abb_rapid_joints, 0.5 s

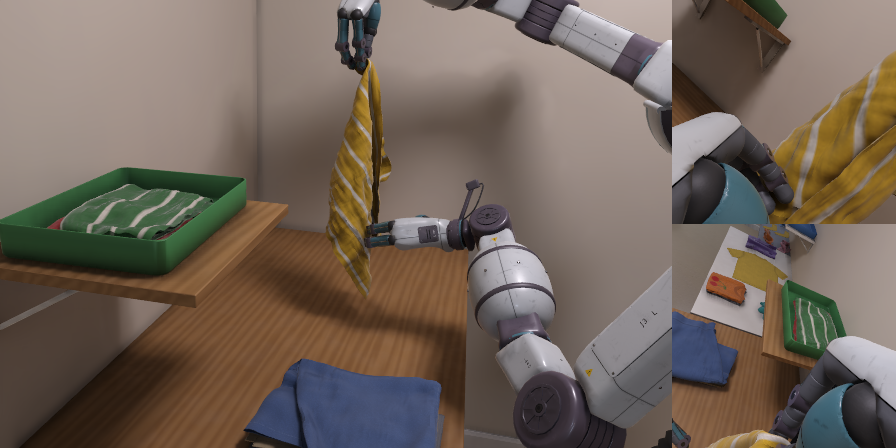R joints 133 54 -98 85 124 -79 -37, 708 -285 586, -3 -9 -100, 35 93 -9, 0, tips 22 44 155, 30 64 155, 6 63 155. L joints 45 6 -68 108 -34 -77 140, 626 -260 217, 63 -69 -36, -74 -67 0, 38, tips 21 -29 153, 30 -87 155, 6 -87 154. Torso joints 525. Base. Camera 468 974 669, 20 -92 -33, -97 -23 4
T_ROB_R: MoveAbsJ [133.3,53.9,-98.3,85.2,123.8,-79.2,-36.7], vmax, fine, tool0;
T_ROB_R: g_MoveTo 0.0;
T_ROB_R: Set_thumb [21.5,44.5,154.5];
T_ROB_R: Set_index [29.9,64.1,155.3];
T_ROB_R: Set_middle [6.1,63.5,154.6];
T_ROB_L: MoveAbsJ [45.5,6.1,-68.0,107.9,-34.5,-76.8,140.0], vmax, fine, tool0;
T_ROB_L: g_MoveTo 37.7;
T_ROB_L: Set_thumb [21.3,-29.2,152.9];
T_ROB_L: Set_index [29.7,-87.3,154.8];
T_ROB_L: Set_middle [5.7,-87.3,154.3];
Set_torso [525.4];
Set_base [0.0,0.0,0.0];

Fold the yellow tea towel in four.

T_ROB_R: Set_thumb [21.7,56.1,151.2];
T_ROB_R: Set_index [29.3,55.4,152.2];
T_ROB_R: Set_middle [6.3,61.1,153.5];
T_ROB_L: MoveAbsJ [43.4,3.1,-68.4,104.3,-42.9,-77.1,146.7], vmax, fine, tool0;
T_ROB_L: g_MoveTo 38.0;
T_ROB_L: Set_thumb [21.5,-28.9,152.9];
T_ROB_L: Set_index [29.7,-87.4,154.8];
T_ROB_L: Set_middle [5.8,-87.4,154.2];
